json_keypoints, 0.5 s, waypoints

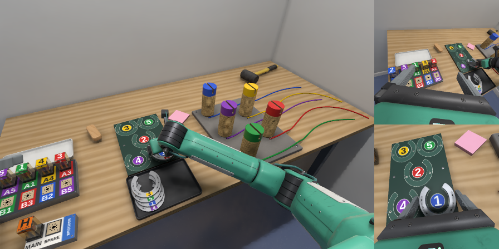R 673 -120 835, 59 5 -81, 9 -100 0, 94. L 561 287 1054, 73 -35 -59, -39 -92 6, 110. Camera 134 -27 1416, 71 -25 -65, -33 -94 0
{"right": {"points": [601.9, -126.3, 931.9, 667.5, -63.4, 835.1, 677.7, -176.9, 835.2]}, "left": {"points": [473.7, 328.1, 1124.8, 536.1, 226.8, 1057.9, 586.5, 346.4, 1050.1]}}

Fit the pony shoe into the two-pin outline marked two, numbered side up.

{"right": {"points": [625.5, -111.6, 962.0, 691.6, -53.1, 865.3, 700.9, -157.7, 865.3]}, "left": {"points": [473.4, 327.9, 1124.9, 535.8, 226.6, 1058.0, 586.2, 346.2, 1050.4]}}
